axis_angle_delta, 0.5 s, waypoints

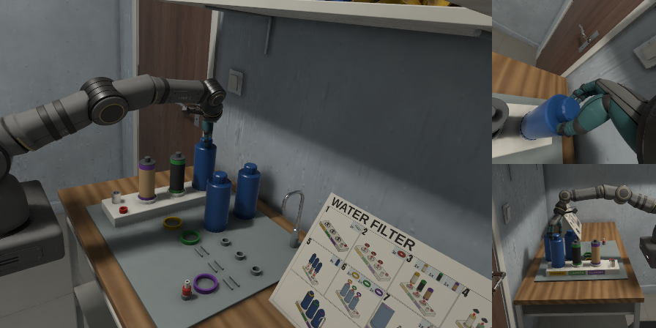R 664 91 224, 0 0 -100, 61 79 0, 48, tips 13 8 105, 20 69 106, 5 69 106. Base. Camera 66 -805 608, 61 69 -39, 78 -62 12

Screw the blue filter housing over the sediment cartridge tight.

position: 0.0 0.0 0.0; rotation: -0.02 -0.03 -1.00 0.8; gripper: 1.9; thumb: 0.2 3.4 -0.8; index: -0.2 -2.2 -0.4; middle: 0.0 -2.2 -0.6
base: 0.0 0.1 0.0
